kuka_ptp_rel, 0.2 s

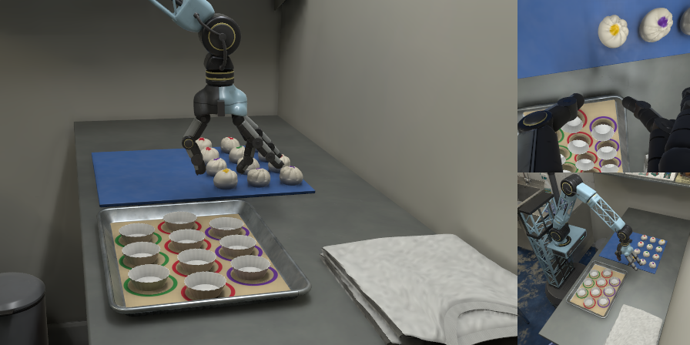R joints -2 21 -6 107 2 51 6, 676 -32 100, 3 0 -100, 98 -19 3, 65, tips 0 -46 176, 30 124 158, 0 42 178, -30 121 160. Torso joints 383. Base. Camera 368 -1397 523, 26 92 -30, 96 -27 3

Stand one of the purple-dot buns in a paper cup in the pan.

PTP_REL {A1 -3.25, A2 3.44, A3 -0.74, A4 -5.46, A5 0.67, A6 2.12, A7 9.25}
GRIP(63.6)
SET_ring({ring_x 0.0, ring_y -0.3, ring_z 1.1})
